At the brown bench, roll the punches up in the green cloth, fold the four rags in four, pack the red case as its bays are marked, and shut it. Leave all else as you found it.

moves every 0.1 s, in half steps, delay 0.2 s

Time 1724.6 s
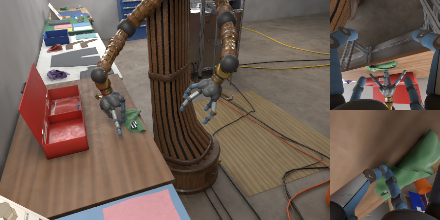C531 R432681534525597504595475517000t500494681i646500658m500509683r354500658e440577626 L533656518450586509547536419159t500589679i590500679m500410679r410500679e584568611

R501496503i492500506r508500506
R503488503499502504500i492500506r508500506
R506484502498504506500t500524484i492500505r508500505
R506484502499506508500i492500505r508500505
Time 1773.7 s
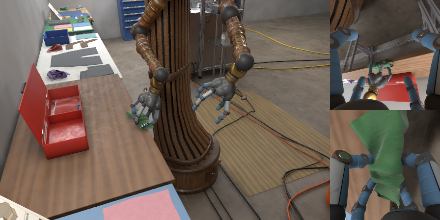C531 R460684537458589485584532455069t500454679i542501678m501542679r458499679e456586640 L548653514449586510545537419159t500589679i590500679m500410679r410500679e587561607

R504500501496500505500m498502500r498501500
R506502502495500507500t500503500i500499500m498500500r500501500
R506500502497500507500t500502499i497499499m499497499r503500499
R506500502498500506500t500505498i493499498m500492498r508500498
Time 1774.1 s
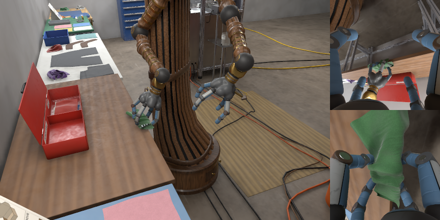C531 R460684537455588483582534455071t500454679i544501679m501545679r456500679e457586640 L547653514449586510545537419159t500589679i590500679m500410679r410500679e587561607

R504500501498500506500t500508497i488499496m500488496r512500496e497502490
R506500502498500506500t500508497m499489496r512501496e489500485
R506502502498500506500t500507498i491499497e492502486
R503502503498500506500t500504499i497499500m499498500r505502499
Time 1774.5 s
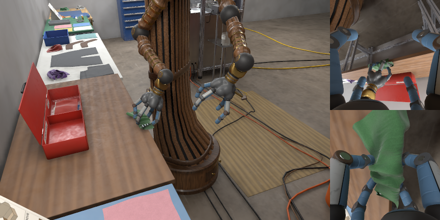C531 R462684537450585482581537454061t500457678i537501677m501538677r461498677e458587639 L548653514449586510545537419159t500589679i590500679m500410679r410500679e587560607

Rt500502500i500499501m499500501r503502500
Rt500503500i499499501
Ri498499500m499498500
Rt500505499i496499499m499496499r506502499
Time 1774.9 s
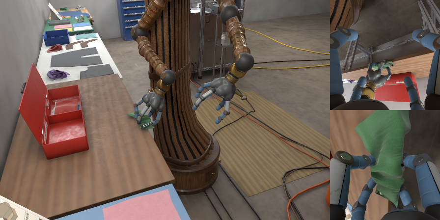C531 R462685537447583481579540454058t500458678i536501677m501536677r462498677e457588638 L548653514449586510545537419159t500589679i590500679m500410679r410500679e587561607

Ri495499498m499495499r507502498
Ri497499499m499497500r505502499
hold
hold
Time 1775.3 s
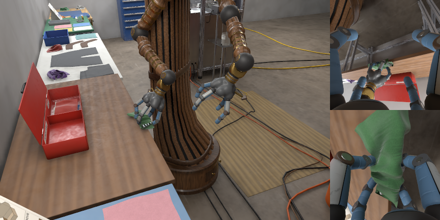C531 R462684537447583481579540454057t500459678i535501677m501535677r463498677e457588638 L548653514449586510545537419159t500589679i590500679m500410679r410500679e587561607

R495500502504500491500t500504499i499499500m499499500r503502499
R491500501506500483500t500501500i504499501m499504501r498502501
R489500502507500481500t500499500i507499501m499507501r495502501
R489500502507500481500t500498500i507499501m499506501r495502501
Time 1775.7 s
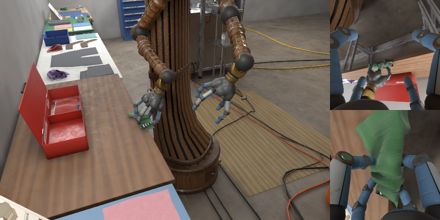C531 R462684537450585482581537454058t500459678i535501677m501536678r462498678e457587638 L548653514449586510545537419159t500589679i590500679m500410679r410500679e587561607

R491498501503500486500t500498501i506499501m498505501r496502501
R495498502i502499500m499501500r499501500
R500498504499500502500t500504499i494500498m499493498r506500498
R503500503498500506500t500509497i486500496m499486496r513500496
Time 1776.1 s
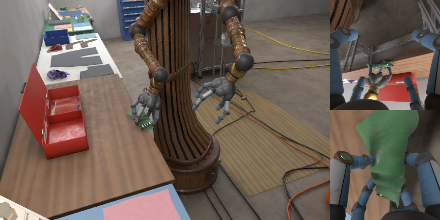C531 R460685537459590485584530455068t500457679i544500679m501544679r457500679e454585639 L547653514449586510545537419159t500589679i590500679m500410679r410500679e587561607

R504500501498500506500t500513495i480500493m499480493r519500493
R506500502498500506500t500513495i481499493m499481493r519501493
R504500501498500506500t500507497i490498497m498489496r511502496
R501500503498500506500t500501500i499497501m498498500r503503500
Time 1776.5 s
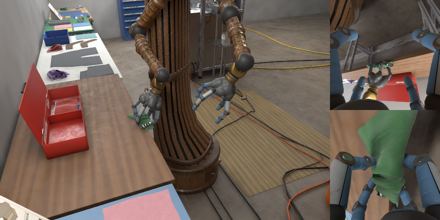C531 R461685537456588484583533455052t500463677i534502676m502535676r465498676e455585639 L548653514449586510545537419159t500589679i590500679m500410679r410500679e587561607

R501502503498500506500
R501502503498500506500i501498501m497501501
Rm497499501
R499500502t500502500i498498500m498498500r504503499
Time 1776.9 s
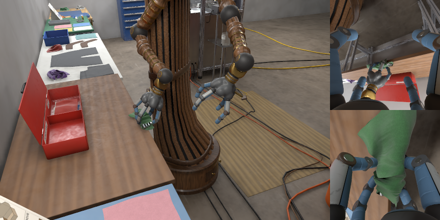C531 R462685537452586482581536454048t500465677i532502676m502532676r466497677e456586638 L548653514449586510545537419159t500589679i590500679m500410679r410500679e587561607

Rt500503500i496498499m498496499r506503499
Rt500504499i494499498m498494498r507503498
R499500502t500505498i493499497m498492497r509503497
R501502503499500502500t500506498i491499497m498491497r510503496
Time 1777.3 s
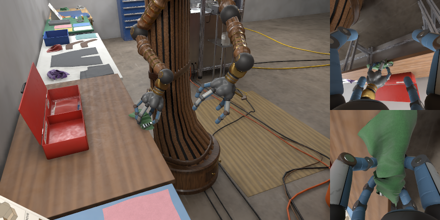C531 R462685537451585482581537454048t500465677i532501677m502533677r466497677e456587638 L547653514449586510545537419159t500589679i590500679m500410679r410500679e587561607

R501502503498500506500t500507498i491498497m498491497r511503496
R501502503498500506500
R501502503498500506500t500505498i494498498m498494498r509503497
R501502503498500506500t500501500i499498501m498499501r503503500
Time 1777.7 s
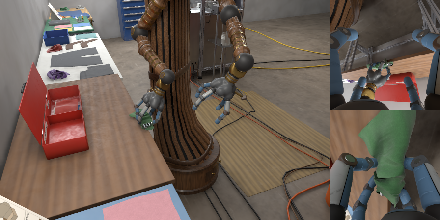C531 R463685537449584481580538454043t500467677i529502676m502530676r468497677e457587638 L548653514449586510545537419159t500589679i590500679m500410679r410500679e587561607

R503502503498500506500
R503502503497500507500t500502500i499498500m498499500r504503499
R503502503498500506500t500504499i497499499m498497499r506503498
Rt500504499
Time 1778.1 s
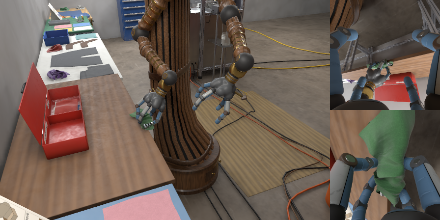C531 R463685537445581480578541453044t500466678i530501677m502530677r467497677e458588638 L547653514449586510545537419159t500589679i590500679m500410679r410500679e587561607

Ri496499499m498496499r507503498
R501500503500500500500t500505498i495498498m498495498r508503497
hold
Rt500504499i497499499m498497499r506503498
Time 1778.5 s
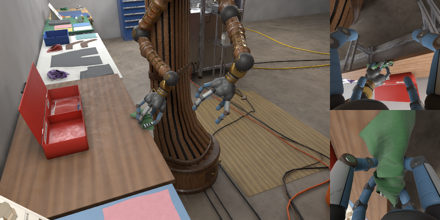C531 R463685537443579479577543453044t500466678i529502677m502530677r468497678e458589637 L547653514449586510545537419159t500589679i590500679m500410679r410500679e587561607

Ri498499500
R499502502500500500500
R501502503499500504500t500505498i496499498m498495498r508503497
R503500503497500507500t500504498i497499499m498497499r506503498
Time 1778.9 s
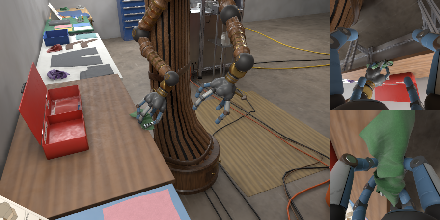C531 R463685537443579479577543452043t500467678i529501677m502529677r468497678e459589637 L548653514449586510545537419159t500589679i590500679m500410679r410500679e587561607

R503500503496500511500i497499499r507503498
R503500503496500511500r506502498
R503500503496500511500
R503498503496500511500
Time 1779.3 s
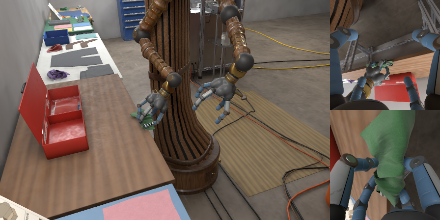C531 R464685537437574477574547451042t500467678i528501677m501529677r468498678e460590636 L547653514449586510545537419159t500589679i590500679m500410679r410500679e587561607

R503498503496500511500
R503498503496500511500t500504499i497499499m499496499r506502498
R503498503495500513500i496499498m499495498r507502497
R503498503495500513500t500505498i494499498m499494498r508502497
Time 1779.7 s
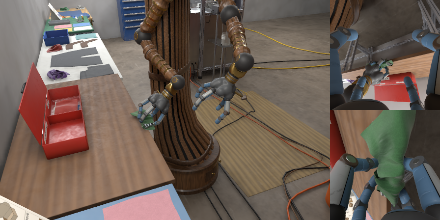C531 R464684537431568475569552450041t500468677i528501676m501529677r469498678e462592635 L548653514449586510545537419159t500589679i590500679m500410679r410500679e587561607

R503498503496500511500t500506497i493499497m499493497r509502496
R503498503496500509500t500506498i492499497m498492497r510502496
R500498504498500506500t500506498i491498497m498491497r510502496
Rt500506497i491498496m498490496r511502495
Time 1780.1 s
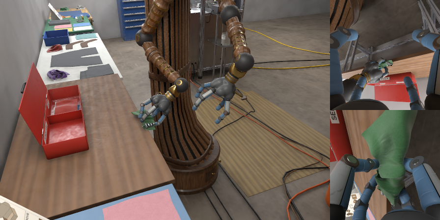C531 R465684537425560472565556448037t500470677i527502676m502527676r472498677e464594633 L548653514449586510545537419159t500589679i590500679m500410679r410500679e587561607

Rt500500501i500498501m498500501r501502500
Rt500504498i493498497m498493497r508502496
Rt500510496i486498493m498485493r516502493
Ri485498492m498484492
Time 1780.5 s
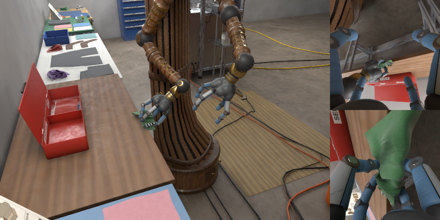C531 R465684538424559472564557448035t500472677i526502676m502526677r473498677e464595633 L548653514449586510545537419159t500589679i590500679m500410679r410500679e587561607

Ri486498493
R497498503500500500500t500509496r514503493
Ri487497494
hold
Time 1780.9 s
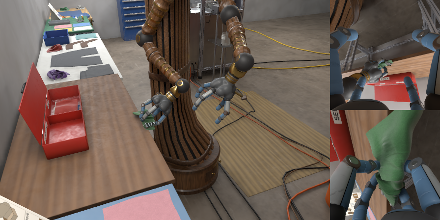C531 R465684538424559472563557448029t500475676i523503675m504523675r477496675e464595633 L548653514449586510545537419159t500589679i590500679m500410679r410500679e587561607

Rr513504494
Rm496486494
R497496501
R499492502496500499500i487496494
R499490504493500497500t500508496
R499488504493500497500t500508496r513504494
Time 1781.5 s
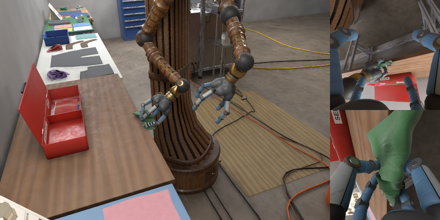C531 R465684538424559472563557448028t500475676i522504675m504523676r478496675e464595633 L548653514449586510545537419159t500589679i590500679m500410679r410500679e587561607

R500486504494500498500i488496494m495486493
R501484503494500498500
R501482503493500497500t500508497
R501482503493500497500
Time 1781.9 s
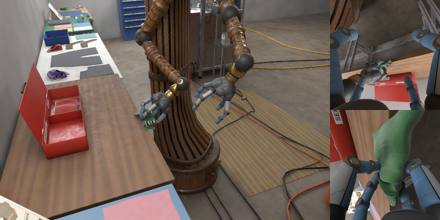C531 R465682538425558469564553445026t500476676i521504675m506522676r481497675e463593634 L547653514449586510545537419159t500589679i590500679m500410679r410500679e587561607

R500482504494500498500
R500482504495500496500t500507497i489496495m494487494r510503495
R501478503495500496500t500506497i490496496m494489495r509503496
R501476503494500498500t500505498i491496497m494490496r507503497
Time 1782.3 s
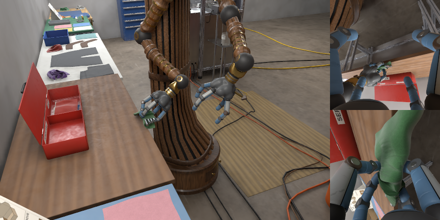C531 R465678538426558467565550443026t500477676i521504675m506522676r481497675e462592636 L547653514449586510545537419159t500589679i590500679m500410679r410500679e587561607

R499474502i493496497m494491496r506503497
R497474503496500499500t500504499i494496498m494492497r505503498
R493476502t500503499i496496499m494494498r503503499
R488480498t500498501i502496502m494500501r497503502
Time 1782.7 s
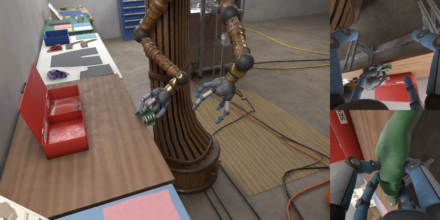C531 R465674538427558465566547441027t500476677i521504676m506523677r480497675e460590638 L547653514449586510545537419159t500589679i590500679m500410679r410500679e587561607

R482484496
R480486497m495499500
R478486496i500498500m496498499r499500501
R472490494m496498499
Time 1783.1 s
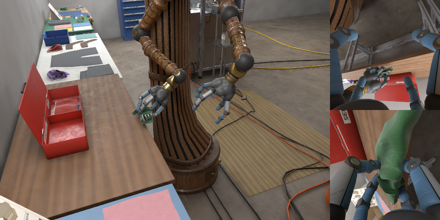C531 R462671537427558465566547441032t500474678i525501679m504526679r477500678e459588639 L547653514449586510545537419159t500589679i590500679m500410679r410500679e587561607

R469492493
R467494492r499500500
R469494491
R469494493
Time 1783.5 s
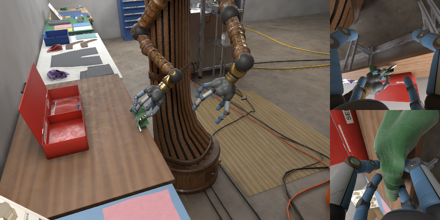C531 R456669535427558465566547441035t500474678i525501679m504528680r476500678e457586640 L547653514449586510545537419159t500589679i590500679m500410679r410500679e587561607

R469492493i499499499
R470496493t500499501i501499500m497498499r498500501
R474498495
R476498495i501500500
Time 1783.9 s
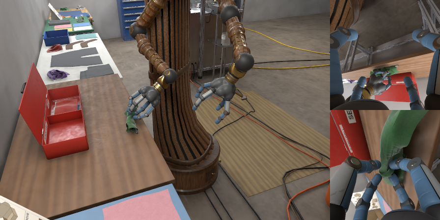C531 R449668532427558465566547441032t500474678i526500679m500526679r475500678e455585640 L548653514449586510545537419159t500589679i590500679m500410679r410500679e587561607

R474498495
R474498495
R481498495
R490498498
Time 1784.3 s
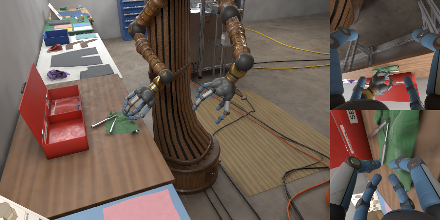C531 R444668531427558465566547441034t500473679i527500679m500526679r474500679e453583640 L548653514449586510545537419159t500589679i590500679m500410679r410500679e587561607

R497498503
hold
hold
hold
hold
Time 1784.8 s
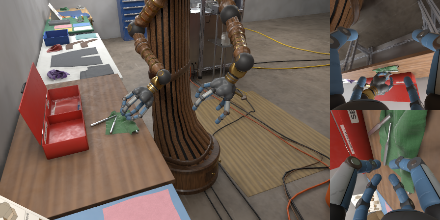C531 R442668530427558464566547441034t500473679i527500679m500526679r474500679e452583640 L548653514449586510545537419159t500589679i590500679m500410679r410500679e587561607

R501500503
hold
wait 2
R495492507507500488500t500496500i504500500m500505500r495500500
R492484510514498475500t500498500i502500500m500503500r497500500
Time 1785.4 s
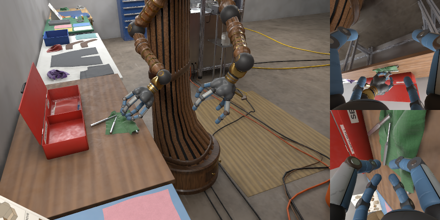C531 R442668530427558464566547441034t500473679i527500679m500526679r474500679e452583640 L548653514449586510545537419159t500589679i590500679m500410679r410500679e587561607

R489480511515498471500t500493500i507500500m500507500r492500500
R489480511515498471500t500498500i503500500m500502500r498500500
R489480511515498471500t500494500i507500500m500507500r493500500e481472512
R490482509516496470500t500498500i503500500m500503500r498500500e497486518
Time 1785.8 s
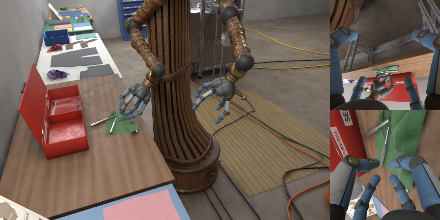C531 R441666532438573470574540446044t500468679i531500679m500531679r468500679e448578642 L547653514449586510545537419159t500589679i590500679m500410679r410500679e587561607

R490482509516496470500t500493500i507500500m500507500r493500500e508496518
R489482511515498471500t500498500i502500500m500502500r498500500e510502512
R492482510515498471500t500494500i507500500m500507500r493500500e511508504
R490482509517498472500t500498500i502500500m500502500r498500500e511514498
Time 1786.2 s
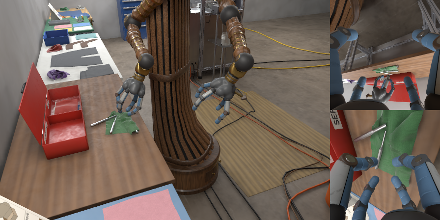C531 R440663534456587478582529452055t500463679i537500679m500537679r463500679e447574646 L547653514449586510545537419159t500589679i590500679m500410679r410500679e587561607

R490482509517498472500t500493500i507500500m500507500r493500500e512518490
R492484510515498471500t500498500i502500500m500502500r498500500e510520485
R489486511515498471500t500494500i507500500m500507500r493500500e493510478
R489486511514498473500t500490500i511500500m500511500r489500500e478498473
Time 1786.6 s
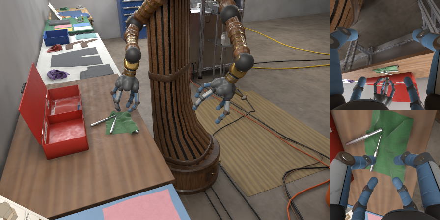C531 R438659536476597489588516456065t500457679i542500679m500542679r458500679e449576647 L547653514449586510545537419159t500589679i590500679m500410679r410500679e587561607

R493488506508498484500t500489500i511500500m500511500r489500500
R499496504
hold
hold
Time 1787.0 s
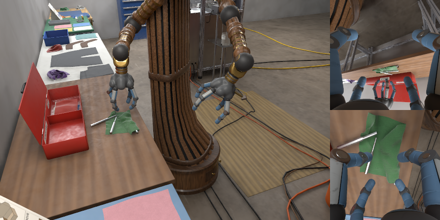C531 R437657537492600496591506458086t500447679i553500679m500552679r448500679e447576644 L547653514450586510545536419159t500589679i590500679m500410679r410500679e587561607

R506504502503498499500t500498500i502500500m500502500r498500500
R510512502504496495500i502500500m500503500r497500500
R510516502502496494500t500494500i507500500m500507500r493500500
R510516502502496494500t500498500i502500500m500502500r498500500
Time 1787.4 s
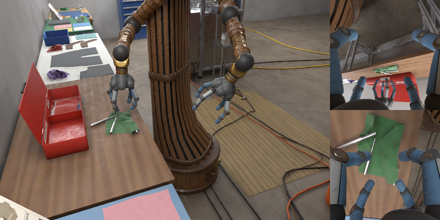C531 R438658537492600497591506459090t500445679i555500679m500555679r446500679e447576643 L548653515449586510545537419159t500589679i590500679m500410679r410500679e587561607

R510514502502496494500t500494500i506500500m500506500r494500500
R512514502502496494500t500498500i502500500m500502500r498500500
R511514504502496494500t500493500i508500500m500507500r493500500
R510514502501496496500t500498500i502500500m500502500r498500500
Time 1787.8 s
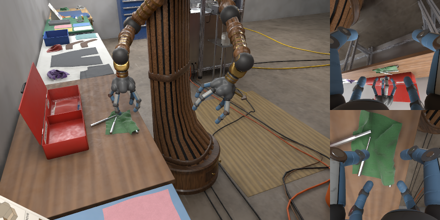C531 R441662537497600499592502462102t500439679i560500679m500560679r440500679e446577641 L547653514449586510545536419159t500589679i590500679m500410679r410500679e587561607

R510514502501496496500t500494500i507500500m500507500r493500500
R512516502502494494500t500498500i502500500m500503500r497500500
R512516502502494494500t500493500i507500500m500507500r492500500
R510514502502496494500t500498500i502500500m500502500r498500500
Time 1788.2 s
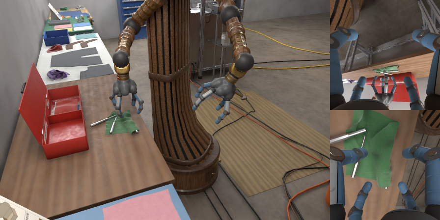C531 R443665537501600501594500465112t500434679i566500679m500566679r434500679e446578640 L547653514449586510545537419159t500589679i590500679m500410679r410500679e587561607

R510514502502496494500t500494500i507500500m500507500r493500500
R510514502502496494500t500498500i503500500m500503500r498500500
R512514502502496494500t500493500i508500500m500508500r493500500
R512514502501496496500t500498500i503500500m500503500r497500500
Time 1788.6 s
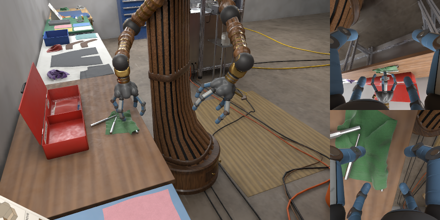C531 R446669537505600503595496469123t500428679i571500679m500571679r429500679e446578638 L547653514449586510545536419159t500589679i590500679m500410679r410500679e587561607

R512516502501496496500t500493500i507500500m500507500r493500500
R510516502502496494500t500490500i510500500m500510500r490500500
R506514502m500509500
R501516503
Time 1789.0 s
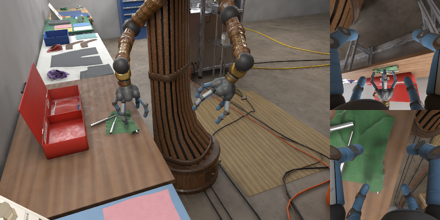C531 R449673537508600505596493471136t500422679i577500679m500578679r423500679e446579636 L547653514449586510545536419159t500589679i590500679m500410679r410500679e587561607

R499516502
R499516502
R499518502
R501516503
